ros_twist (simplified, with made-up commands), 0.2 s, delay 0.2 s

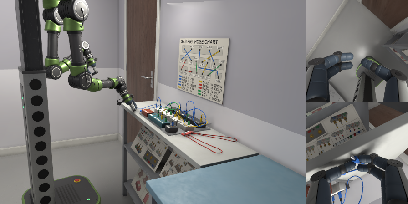R 530 -110 856, 62 8 -78, 29 90 33, 4, tips 0 -12 129, 12 12 131, -12 7 131. L 358 341 1058, 11 33 -94, 48 -84 -24, 16, tips 0 17 130, 12 -16 131, -12 -16 130. Base. Camera -301 -1566 1334, 54 80 -24, 83 -55 3

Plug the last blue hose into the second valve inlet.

right_twist: {linear: {x: 0.000, y: 0.000, z: 0.000}, angular: {x: 0.00, y: 0.00, z: 0.00}}
right_gripper: {position: 0.000}
right_thumb: {thumb_x: 0.000, thumb_y: 0.011, thumb_z: -0.006}
right_index: {index_x: 0.000, index_y: -0.012, index_z: -0.007}
right_middle: {middle_x: 0.000, middle_y: -0.010, middle_z: -0.004}
left_twist: {linear: {x: 0.000, y: 0.000, z: 0.000}, angular: {x: 0.00, y: 0.00, z: 0.00}}
left_gripper: {position: 0.016}
left_thumb: {thumb_x: 0.000, thumb_y: 0.000, thumb_z: 0.000}
left_index: {index_x: 0.000, index_y: 0.000, index_z: 0.000}
left_middle: {middle_x: 0.000, middle_y: 0.000, middle_z: 0.000}
cmd_vel: {linear: {x: 0.000, y: 0.000}, angular: {z: 0.00}}
